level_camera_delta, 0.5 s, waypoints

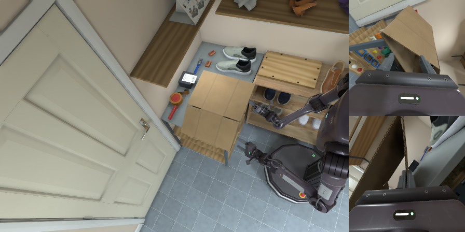R 219 1498 798, -72 -22 66, 29 76 58, 3. L 114 1508 468, -69 28 67, 2 -91 41, 70. Base. Camera 2394, -21 88 43, 97 23 0

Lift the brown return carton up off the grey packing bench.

R476469451564500467497 L491494479473488547500 B500500500
